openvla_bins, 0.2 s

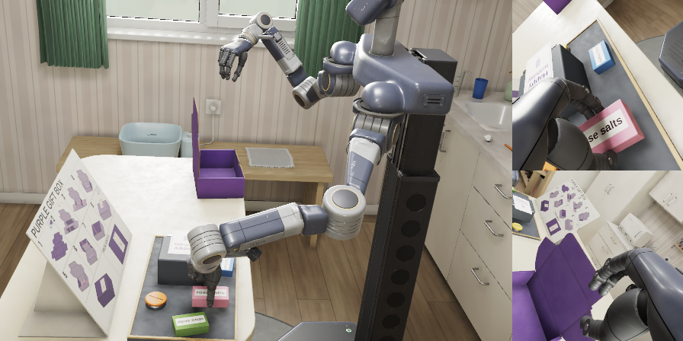R -86 -317 1991, -27 95 14, -53 -3 -85, 34, tips 15 22 124, 23 71 125, 6 72 125, -10 40 65, -21 39 59. L -108 287 1384, -7 90 43, 7 43 -90, 45, tips 15 -16 124, 23 -76 126, 6 -76 125, -9 -41 58, -21 -40 53. Base. Camera 1747, 7 -90 -43

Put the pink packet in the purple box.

128 128 128 128 128 128 90 128 128 128 128 128 128 128 128 128 128 128 128 128 128 128 131 96 120 128 126 127 80 128 128 128 128 128 128 128 128 128 128 127 127 128 127 127 128 128 128
